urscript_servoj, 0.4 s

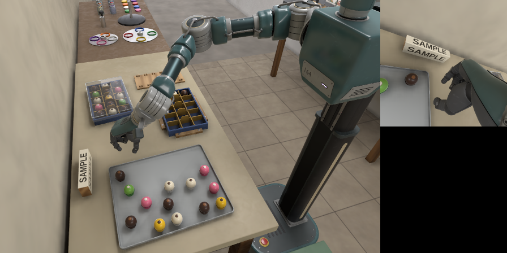R joints 81 23 -98 75 -135 73 -90, 686 -78 931, 2 -1 -100, 90 -44 2, 21, tips 15 21 124, 15 72 126, 7 43 74, -10 41 66, -21 40 59. Torso joints 752. Base. Camera 653 523 1559, -22 -70 -68, -96 29 0
servoj([1.4169, 0.4005, -1.7134, 1.3150, -2.3547, 1.2780, -1.5631])
rq_move(198)
set_thumb([0.015, 0.021, 0.124])
set_index([0.015, 0.072, 0.126])
set_middle([0.007, 0.043, 0.074])
set_ring([-0.010, 0.041, 0.066])
set_little([-0.021, 0.040, 0.059])
set_torso([0.752])
set_base([0.000, 0.000, 0.0000])

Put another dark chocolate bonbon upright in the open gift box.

servoj([1.3783, 0.1996, -1.7120, 1.0158, -2.3336, 1.1613, -1.6748])
set_index([0.016, 0.072, 0.126])
set_middle([0.006, 0.044, 0.073])
set_ring([-0.010, 0.041, 0.065])
set_little([-0.021, 0.039, 0.060])
